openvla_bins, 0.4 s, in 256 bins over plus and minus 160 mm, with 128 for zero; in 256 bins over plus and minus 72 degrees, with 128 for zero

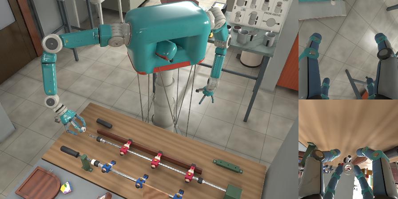R -373 162 1461, 61 73 29, 73 -67 14, 40, tips 0 -30 123, 31 0 123, 0 23 125, -23 0 124. L 426 -23 2071, -9 45 89, -80 -56 21, 126, tips 0 73 123, 73 0 123, 0 -73 123, -73 0 123. Base. Camera 2032, -1 -71 -70

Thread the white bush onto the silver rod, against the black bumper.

124 127 135 139 140 133 51 128 128 128 128 128 128 128 128 128 128 128 128 128 128 128 128 128 128 255 128 128 128 128 128 128 128 128 128 128 128 128 128 128 128
